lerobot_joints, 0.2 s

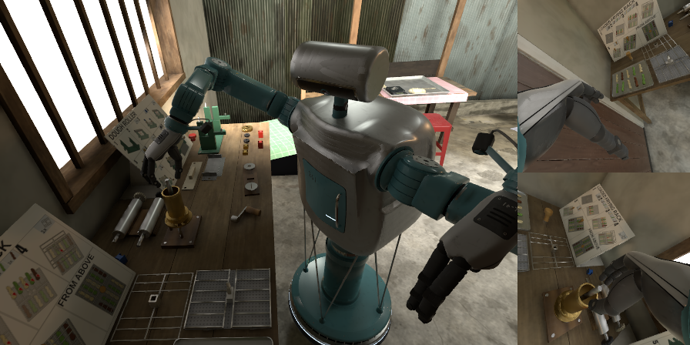R joints 139 42 -109 107 83 -65 58, 581 -162 212, 5 1 -100, 99 16 5, 43, tips 15 18 124, 21 76 125, 4 76 125. L joints -61 82 135 120 105 -108 25, 328 441 306, 0 0 -100, -100 0 0, 96, tips 15 12 123, 21 -106 124, 4 -106 125. Torso joints 185. Base. Camera 631 523 642, -36 -74 -56, -88 47 -6
{"right_j1.pos": 139.5, "right_j2.pos": 42.5, "right_j3.pos": -108.6, "right_j4.pos": 106.7, "right_j5.pos": 83.3, "right_j6.pos": -65.0, "right_j7.pos": 58.3, "right_grip.pos": 45, "right_thumb_x.pos": 15.2, "right_thumb_y.pos": 18.0, "right_thumb_z.pos": 124.2, "right_index_x.pos": 20.9, "right_index_y.pos": 75.6, "right_index_z.pos": 125.4, "right_middle_x.pos": 4.3, "right_middle_y.pos": 76.0, "right_middle_z.pos": 125.3, "left_j1.pos": -61.2, "left_j2.pos": 82.1, "left_j3.pos": 135.2, "left_j4.pos": 119.6, "left_j5.pos": 104.5, "left_j6.pos": -108.3, "left_j7.pos": 25.2, "left_grip.pos": 100, "left_thumb_x.pos": 15.1, "left_thumb_y.pos": 12.0, "left_thumb_z.pos": 123.1, "left_index_x.pos": 21.2, "left_index_y.pos": -105.6, "left_index_z.pos": 124.2, "left_middle_x.pos": 4.1, "left_middle_y.pos": -106.2, "left_middle_z.pos": 125.3, "t1.pos": 184.9, "forward.pos": 0.0, "left.pos": 0.0, "turn_left.pos": 0.0}

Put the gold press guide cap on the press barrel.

{"right_j1.pos": 142.7, "right_j2.pos": 49.8, "right_j3.pos": -107.3, "right_j4.pos": 112.2, "right_j5.pos": 86.1, "right_j6.pos": -68.3, "right_j7.pos": 54.9, "right_grip.pos": 76, "right_thumb_x.pos": 15.2, "right_thumb_y.pos": 1.0, "right_thumb_z.pos": 124.2, "right_index_x.pos": 20.9, "right_index_y.pos": 92.6, "right_index_z.pos": 125.4, "right_middle_x.pos": 4.3, "right_middle_y.pos": 93.0, "right_middle_z.pos": 125.3, "left_j1.pos": -61.2, "left_j2.pos": 82.2, "left_j3.pos": 135.2, "left_j4.pos": 119.6, "left_j5.pos": 104.5, "left_j6.pos": -108.4, "left_j7.pos": 25.3, "left_grip.pos": 100, "left_thumb_x.pos": 15.1, "left_thumb_y.pos": 12.0, "left_thumb_z.pos": 123.1, "left_index_x.pos": 21.2, "left_index_y.pos": -105.6, "left_index_z.pos": 124.2, "left_middle_x.pos": 4.1, "left_middle_y.pos": -106.2, "left_middle_z.pos": 125.3, "t1.pos": 184.9, "forward.pos": -0.1, "left.pos": -0.1, "turn_left.pos": 0.0}
